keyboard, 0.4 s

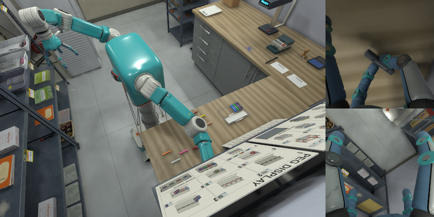R -566 525 696, 0 100 0, 48 0 -88, 126, tips 0 -73 123, 72 0 123, 0 72 123, -72 0 123. L 160 996 110, 2 100 -4, 90 -3 -44, 7, tips 0 9 123, 86 0 116, 0 -11 123, -86 0 117. Base. Camera 1027, -7 83 56, 100 8 0

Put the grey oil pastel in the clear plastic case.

L> a17 r2 w100 x7 index -5 0 2 ring -2 0 0
